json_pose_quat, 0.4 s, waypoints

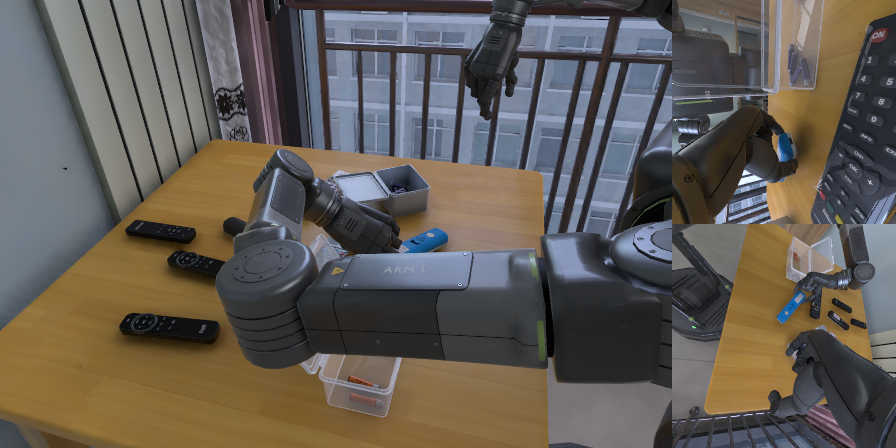R 448 -271 188, 0 -26 -97, 0 97 -26, 41, tips 15 8 117, 15 85 118, 7 44 74, -10 40 66, -21 39 59. L 449 59 30, -8 -64 -76, 99 -12 0, 22, tips 15 -21 124, 15 -70 125, 7 -45 63, -10 -43 56, -22 -42 51. Base. Camera 51 587 573, 57 -59 -58, -74 -67 -5
{"right": {"position": [0.448, -0.271, 0.188], "rotation": [0.001, 0.000, -0.992, 0.129], "gripper": 0.041, "thumb": [0.015, 0.008, 0.117], "index": [0.015, 0.085, 0.118], "middle": [0.007, 0.044, 0.074], "ring": [-0.010, 0.040, 0.066], "little": [-0.021, 0.039, 0.059]}, "left": {"position": [0.449, 0.059, 0.030], "rotation": [0.227, 0.701, 0.625, -0.258], "gripper": 0.022, "thumb": [0.015, -0.021, 0.124], "index": [0.015, -0.070, 0.125], "middle": [0.007, -0.045, 0.063], "ring": [-0.010, -0.043, 0.056], "little": [-0.022, -0.042, 0.051]}, "base": [0.000, 0.000, 0.000]}

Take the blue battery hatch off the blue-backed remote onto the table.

{"right": {"position": [0.449, -0.272, 0.188], "rotation": [0.001, -0.006, -0.992, 0.128], "little": [-0.020, 0.039, 0.059]}, "left": {"position": [0.450, 0.060, 0.017], "rotation": [0.226, 0.702, 0.625, -0.256], "gripper": 0.006, "thumb": [0.017, -0.039, 0.120], "index": [0.018, -0.054, 0.121], "middle": [0.006, -0.045, 0.063], "ring": [-0.011, -0.042, 0.056], "little": [-0.022, -0.042, 0.050]}}
